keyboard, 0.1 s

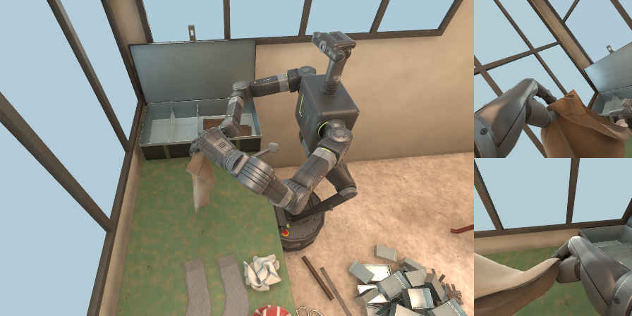R -192 893 731, -33 77 -55, -92 -15 35, 0, tips 15 39 125, 22 51 126, 5 51 126, -12 47 122, -28 49 109. L -92 550 510, -49 71 50, 51 70 -50, 4, tips 15 -37 124, 22 -55 126, 10 -56 128, -13 -48 122, -27 -49 109. Base. Camera 1933, 0 77 64, 100 0 0

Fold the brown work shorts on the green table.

R> a8 r5 w5 i2 q1 L> d3 f12 s9 k1 l1 x4
